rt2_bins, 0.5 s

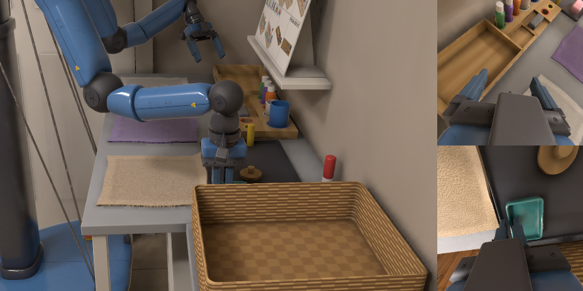R 489 -462 29, 0 0 -100, 100 3 0, 15. L 521 323 126, 36 -56 -74, -84 -54 0, 94. Base. Camera 361 -1495 624, 10 90 -42, 99 -9 4

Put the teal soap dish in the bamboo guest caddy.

0 128 128 126 128 128 128 233 128 128 128 128 128 128 0 128 128 128
